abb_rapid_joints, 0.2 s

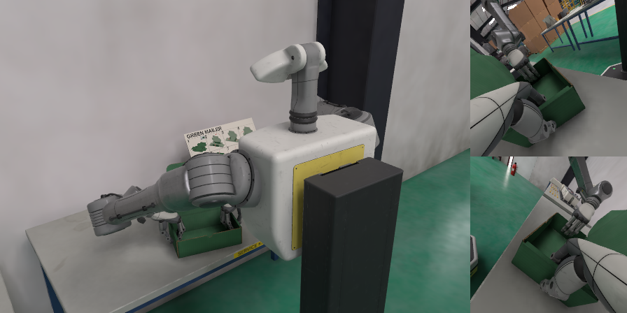R joints 78 44 -126 96 35 4 37, 570 -106 833, 0 0 -100, 16 99 0, 5, tips 17 39 134, 25 60 135, 7 59 136, -11 59 131. L joints 53 38 -74 54 -57 61 81, 622 136 836, -1 -6 -100, 22 97 -6, 4, tips 18 -43 132, 25 -64 135, 7 -64 135, -11 -65 131. Torso joints 833. Base. Camera -629 612 1726, 79 -48 -39, -53 -84 -3
T_ROB_R: MoveAbsJ [77.8,43.8,-126.2,95.8,34.6,4.1,37.4], vmax, fine, tool0;
T_ROB_R: g_MoveTo 4.7;
T_ROB_R: Set_thumb [16.6,38.6,133.9];
T_ROB_R: Set_index [25.1,59.8,135.5];
T_ROB_R: Set_middle [6.8,59.2,135.5];
T_ROB_R: Set_ring [-11.4,58.7,131.0];
T_ROB_L: MoveAbsJ [52.7,37.7,-73.7,53.6,-57.4,60.5,80.7], vmax, fine, tool0;
T_ROB_L: g_MoveTo 4.2;
T_ROB_L: Set_thumb [17.6,-43.5,132.2];
T_ROB_L: Set_index [24.5,-63.6,134.8];
T_ROB_L: Set_middle [6.7,-64.1,134.8];
T_ROB_L: Set_ring [-11.0,-65.0,130.6];
Set_torso [832.8];
Set_base [0.0,0.0,0.0];

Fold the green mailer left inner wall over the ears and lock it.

T_ROB_R: MoveAbsJ [77.8,43.8,-126.3,95.8,34.6,4.1,37.4], vmax, fine, tool0;
T_ROB_R: g_MoveTo 0.0;
T_ROB_R: Set_thumb [10.6,53.5,128.9];
T_ROB_R: Set_index [24.1,52.0,132.7];
T_ROB_R: Set_middle [5.9,54.7,133.3];
T_ROB_R: Set_ring [-11.4,57.1,129.9];
T_ROB_L: MoveAbsJ [53.9,37.8,-75.4,54.6,-59.5,59.3,83.5], vmax, fine, tool0;
T_ROB_L: g_MoveTo 0.5;
T_ROB_L: Set_thumb [14.7,-61.2,124.9];
T_ROB_L: Set_index [23.2,-51.5,130.5];
T_ROB_L: Set_middle [6.2,-56.6,131.0];
T_ROB_L: Set_ring [-11.0,-62.2,130.1];
